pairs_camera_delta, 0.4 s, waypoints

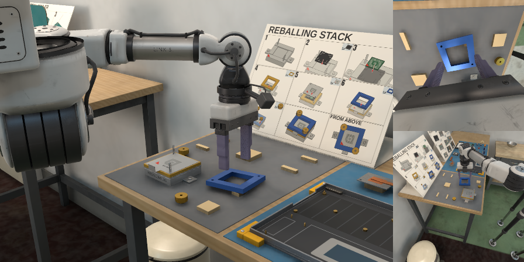R 80 56 1037, 3 97 25, -60 22 -77, 73. Base. Camera 471, -5 -94 -34

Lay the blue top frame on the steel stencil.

position x=+0 y=+2 z=+0 rotation rx=+0.2 ry=+0.1 rz=-0.3 grip=+33 | base forward=+0 left=+0 turn_left=+0.0
